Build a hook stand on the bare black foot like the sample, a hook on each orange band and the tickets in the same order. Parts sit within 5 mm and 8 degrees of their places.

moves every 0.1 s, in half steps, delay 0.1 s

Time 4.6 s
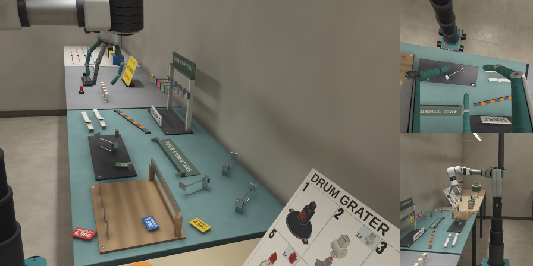C521 R414578559475597499500501600091t500449700i546526700m455526700e454510471

R568626414499502481500t500505500i490494500m510494500
R567626411499502481500t500508498i490494498m510494498
R566624413502502480500t500503500i499499500m501499500e507548408
R567624411502500480500t500504499i496497499m504497499
R565622415501500482500t500499501i501501501m499501501
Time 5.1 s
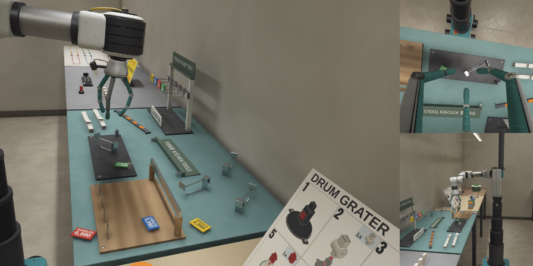C521 R430604541487599500501501600060t500463699i531518699m469518699e457522452

R560612424500500484500
R552596435501500487500
R539572450500500488500
R525548466500500491500
hold
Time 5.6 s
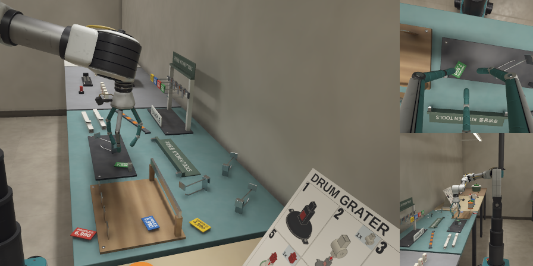C521 R443628525498600500501500600062t500462700i532519700m468519700e456532437

R504510493
hold
hold
hold
hold
hold
